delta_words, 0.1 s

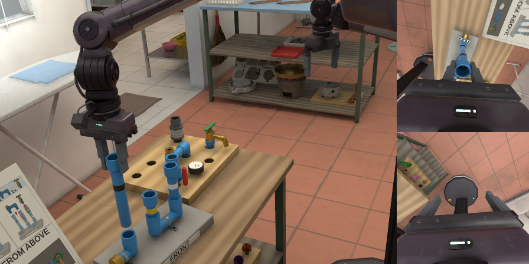R 367 574 1534, 0 100 0, 86 0 51, 110. L -221 505 872, 0 100 0, -91 0 42, 34. Base. Camera 1588, -4 45 89, 100 8 0

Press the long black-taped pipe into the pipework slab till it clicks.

R left 1 tipaway 0 L left 1 down 16 near 1 tipaway 0 close 10 B500500500
